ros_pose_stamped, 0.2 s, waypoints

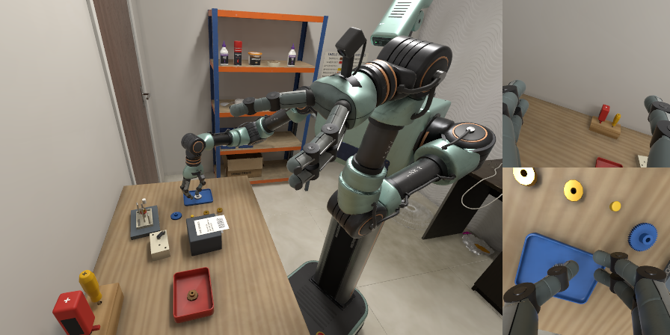R 456 -478 69, 7 0 -100, 100 4 7, 16, tips 0 -17 146, 12 16 147, -12 16 147. L 635 116 606, 92 -24 -31, -22 -97 12, 126, tips 0 75 145, 12 -74 147, -12 -74 147. Base. Camera 827 312 724, -56 -64 -52, -77 64 5
right_pose: {position: {x: 0.4561, y: -0.4783, z: 0.0689}, orientation: {x: 0.691, y: 0.722, z: 0.024, w: 0.026}}
right_gripper: {position: 0.0157}
right_thumb: {thumb_x: 0.0000, thumb_y: -0.0171, thumb_z: 0.1459}
right_index: {index_x: 0.0115, index_y: 0.0156, index_z: 0.1469}
right_middle: {middle_x: -0.0115, middle_y: 0.0159, middle_z: 0.1471}
left_pose: {position: {x: 0.6350, y: 0.1164, z: 0.6064}, orientation: {x: 0.806, y: -0.054, z: 0.578, w: 0.112}}
left_gripper: {position: 0.1261}
left_thumb: {thumb_x: 0.0000, thumb_y: 0.0751, thumb_z: 0.1454}
left_index: {index_x: 0.0115, index_y: -0.0741, index_z: 0.1465}
left_middle: {middle_x: -0.0115, middle_y: -0.0741, middle_z: 0.1465}
base: {forward: 0.0000, left: 0.0000, turn_left: 0.000}

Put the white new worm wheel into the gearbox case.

right_pose: {position: {x: 0.4243, y: -0.5088, z: 0.0604}, orientation: {x: 0.706, y: 0.707, z: 0.028, w: 0.024}}
right_gripper: {position: 0.0158}
right_thumb: {thumb_x: 0.0000, thumb_y: -0.0169, thumb_z: 0.1459}
right_index: {index_x: 0.0115, index_y: 0.0152, index_z: 0.1470}
right_middle: {middle_x: -0.0115, middle_y: 0.0160, middle_z: 0.1470}
left_pose: {position: {x: 0.6346, y: 0.1165, z: 0.6066}, orientation: {x: 0.806, y: -0.053, z: 0.578, w: 0.112}}
base: {forward: 0.0000, left: -0.0002, turn_left: 0.000}
